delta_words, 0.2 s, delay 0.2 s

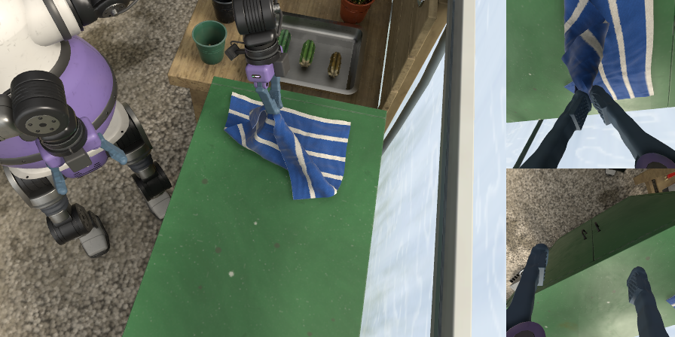R -286 695 336, 0 100 0, 85 0 52, 100. L 52 748 516, 21 93 -31, 39 22 90, 1. Camera 1886, 1 90 44, 100 -1 0

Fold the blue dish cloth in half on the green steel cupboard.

R right 0 L left 10 down 52 away 58 tipnear 3 tipleft 2 open 2
